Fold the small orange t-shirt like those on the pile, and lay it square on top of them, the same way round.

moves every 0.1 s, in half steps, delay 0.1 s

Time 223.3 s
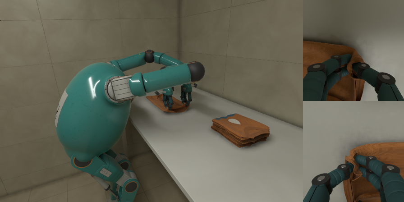C520 R527611518510599502460503592000t500496645i512511646m488512647e550540451 L558611531502600498540498408000t500504645i512490646m488490646e498533575

R518494463496502495500e500486468 L518496465497500497500
R518494463496502495500e500490468 L518494465496500495500
R518496463496500495500e501492463 L520494464496500495500
R520494462496500495500e499488464 L520494462496502495500
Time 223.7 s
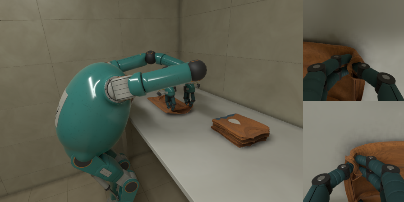C520 R531610510514599499461507592000t500496645i512511646m488512647e550537444 L562610523504600495540494409000t500504645i512490646m488490646e500535569

R520498462496500495500 L520498462497502497500
R518500463 L518500465497500497500
R518496465499500496500 L519496467497500497500
R517498466496500495500 L517498467497500497500
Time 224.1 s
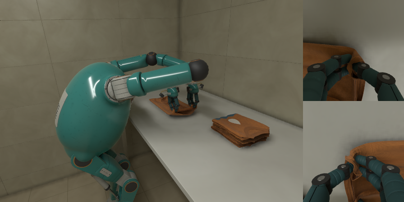C520 R535609502517599497461509592000t500496645i512511646m488511647e549536436 L567609515507599492539490409000t500504645i512490646m488490646e502536562

R514500471 L514500471497500497500
R514500475 L512500476
R509500479499500498500 L512500480497500499500
R507500484 L509500486
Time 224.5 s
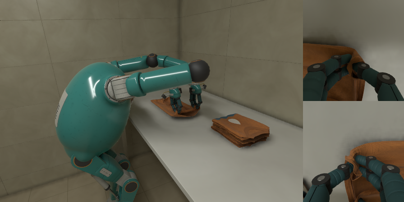C520 R538609496518598495461512592000t500496645i512511646m488511647e549535429 L570609509508599490539488409000t500504645i512490646m488490646e503539556

hold
R501500497 L502500499
R500500500
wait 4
R499494503 L499496503
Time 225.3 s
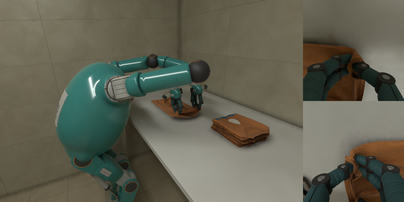C520 R539609494519598495461512591000t500496645i512511646m488511647e548535427 L571609508508599490539487409000t500504645i512490646m488490646e504540554

R499490503 L497490503
R498486505 L498486505
R496484506499502498500 L498484507
R497482508 L497482508
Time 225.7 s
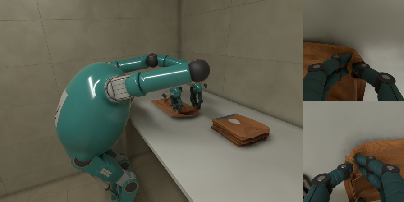C520 R538606495519598495462512592000t500496645i512511646m488511647e548534428 L570606509508599490539487409000t500504645i512490646m488490646e503538555

R495480510 L497480508
R496480512 L495478510
R494478513 L494478513
R492476514 L493476516
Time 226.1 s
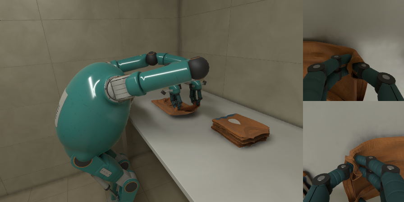C520 R538602498520598495462513592000t500496645i512511646m488511647e548532430 L569602511508599490539487409000t500504645i512490646m488490646e502535557

R491474516 L493474516498500501500
R490474519 L492474518
R491472521e495478521 L491474521
R490472523 L490474523
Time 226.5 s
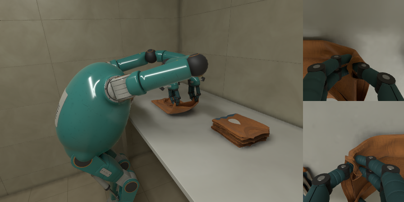C520 R536596501520598495462513592000t500496645i512511646m488511647e548530434 L568596515508599489539487409000t500504645i512490646m488490646e501532562

R489472526 L489472526
R488472529 L488472529e486472525
R486474531499498498500 L486474531
R485476534 L485474534
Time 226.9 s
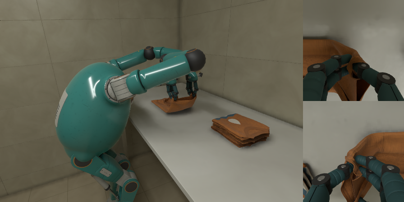C520 R533590507520598495462513592000t500496645i512511646m488511647e547526440 L565590520508599489539487409000t500504645i512490646m488490646e498527567

R484476536 L486476536499500503500
R483476539 L485476538
R483478539 L483480539
R482480541 L482482541
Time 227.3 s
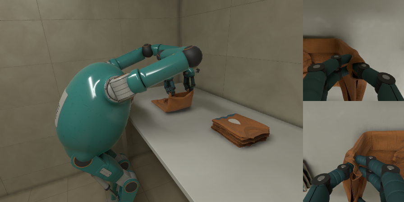C520 R530585515521598494462513591000t500496645i512511646m488511647e546523448 L562585528507599489539487409000t500504645i512490646m488490646e495523574

R481484544 L481484544
R479486545 L481486544498500501500
R480488547 L481488544
R480492547e482492552 L480492547
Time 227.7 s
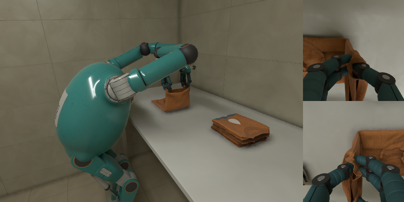C520 R526582525521598494462514591000t500496645i512511646m488511647e543521458 L558582538507599488539486409000t500504645i512490646m488490646e490521583

R480496547499500498500e479490551 L480494547
R480498547 L480498547
R480500547 L480502549
R480504547500500500500 L480506549498500501500
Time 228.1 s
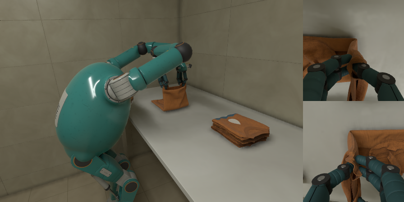C520 R521581535522597494462514591000t500496645i512511646m488511647e539520470 L553580548507599488539486409000t500504645i512490646m488490646e485520592

R480508547 L481508546
R481512546 L481510544
R481514544 L480512542e476500527
R482516541 L482516541
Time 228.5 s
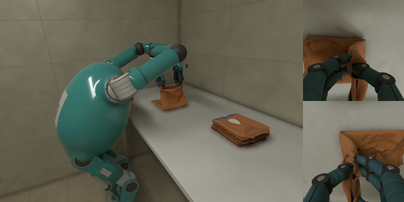C520 R517583546522597494462515591000t500496645i512511646m488511647e535521480 L549582558507599487539485409000t500504645i512490646m488490646e479521599

R484518541 L483518539
R485520538499500498500 L483522539
R484522536e477510535 L485522538499500503500
R485524534e478510532 L485522534
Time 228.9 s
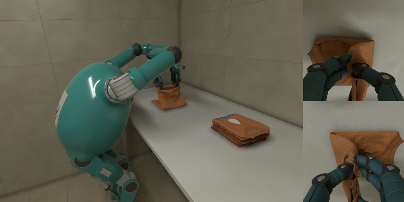C520 R514587554523597493462515591000t500496645i512511646m488511647e530524489 L545587567507599487539485409000t500504645i512490646m488490646e474523605

R486524531e479512530 L486524531
R488526529 L488526529
R489526526 L489526528
R490526523 L490526523
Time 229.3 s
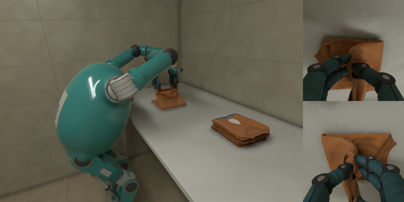C520 R511592561523597493462515591000t500496645i512511646m488511647e526527496 L543592574506599487539485409000t500504645i512490646m488490646e470525609

R490526523 L491526521
R491526521 L492526518
R491526516 L492526518
R495524515499500498500 L493524516
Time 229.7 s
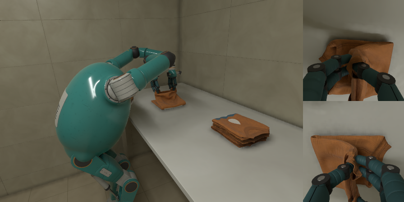C520 R509598566523597493462515591000t500496645i512511646m488511647e522531500 L541598578506599487539485409000t500504645i512490646m488490646e468528612

R494522513 L494522513497500499500
R494520511 L494520511
R495520510 L495518510
R497518508 L497518510
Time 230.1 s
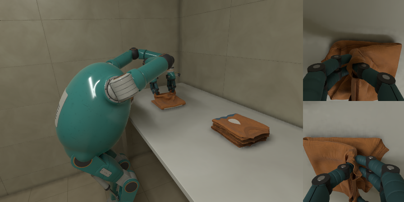C520 R508603569524597493462516591000t500496645i512511646m488511647e520535503 L539602581507599486539484409000t500504645i512490646m488490646e466531614

R497516508 L498516507
R498512505 L498512505
R499510503 L497510503e504500499
R499506503 L499506503e503494497
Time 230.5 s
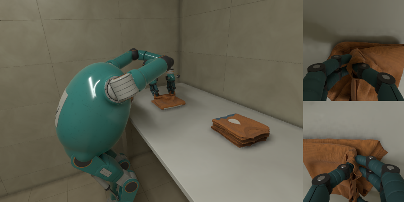C520 R507606570524597493462516591000t500496645i512511646m488511647e519537505 L539606583507599486539484409000t500504645i512490646m488490646e466532615

Le502500499
hold
hold
hold
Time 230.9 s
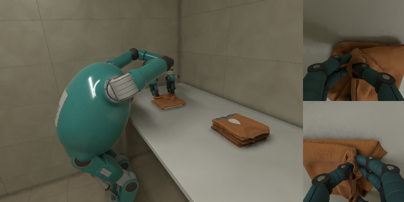C520 R507606570524597493462516591000t500496645i512511646m488511647e519538505 L539606583507599486539484409000t500504645i512490646m488490646e466532615

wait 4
R498504501 L501504502
R496508501 L499508503
R497512503499502503500 L500510504
R497512503 L498512507
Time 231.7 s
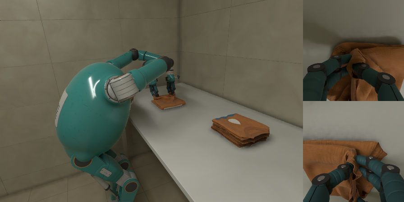C520 R507608571524597493462516591000t500496645i512511646m488511647e518538506 L539607583507599486539484409000t500504645i512490646m488490646e466532615

R494512502 L498512505
R496510501 L500508504
hold
R499502503
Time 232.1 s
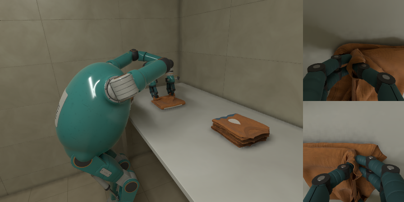C520 R506610571523597492463516591000t500496645i512511646m488511647e518540506 L538609584507599486540484410000t500504645i512490646m488490646e465533616

L500500500
hold
L500500500501500502500
hold
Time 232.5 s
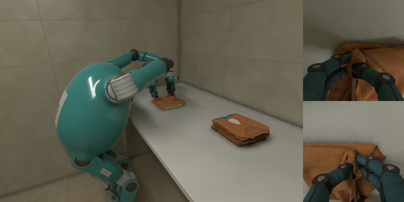C520 R506610571523597492463516591000t500496645i512511646m488511647e518540507 L538609584507599486540484409000t500504645i512490646m488490646e465533616

R500500500501500502500t500521487i500485493m500482492 L500500500t500480488i500516493m500515493
R499500503t500504495i500497497m500495497 L499500503t500497495i500503497m500503497
R497500503503500501500t500484499i500511500m500510499 L498500505503500501500t500516500i500489500m500489500
R495500504503498503500t500479500i500516501m500515500 L498500507t500522501i500484501m500483501
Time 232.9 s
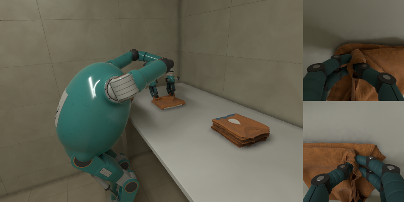C520 R506610572522597493462515591000t500494645i512511645m488511646e518540506 L538609585506599486540485409000t500506644i512490645m488490645e466533615

R498500505503498503500t500476501i500517502m500517501 L498500505503500501500t500524501i500482501m500482501
R500500504503500501500t500486501i500509501m500510501 L498502505503500503500t500513501i500490501m500490501
R500502504504500500500t500495500m500503500 L498500505t500504500i500497500m500497500
R498502505 L498500505504502500500
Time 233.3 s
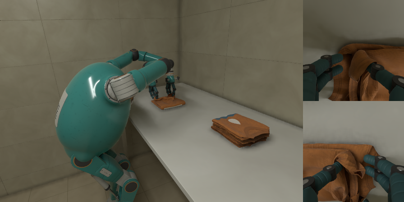C520 R505610573521598496461512591038t500471645i512527647m488527647e518541506 L538609586504599489540488409039t500529646i512473646m488473646e466533615

R498500505503500501500t500501500 L498500505504500500500
R498500505503500503500e501494497 L498500505503500501500
R500500504 L498502505503500501500
R500500504503500501500 L498502505503500503500
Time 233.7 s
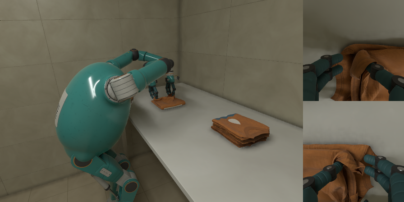C520 R505610574519598498461509592037t500472645i512527647m488527646e518540506 L537609587504600491539490409038t500528646i512473646m488473646e466533615

R498502505503500501500 L495502504503500503500
R498500505504500500500 L498500505503500501500
R497500503503498501500 L500500504503500501500
hold
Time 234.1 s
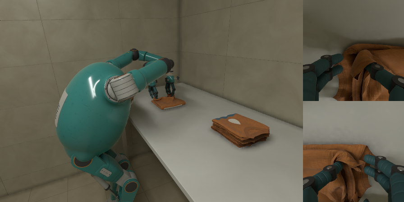C520 R504610575519598500461507592037t500472645i512527647m488527646e519540506 L537610588502600493540493409038t500528646i512473646m488473646e466532615

L500500500
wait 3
R498502505503500501500 L498500505502500499500
R496502512505500502500 L495502510504500500500
R495502515505500502500 L492502514505500502500
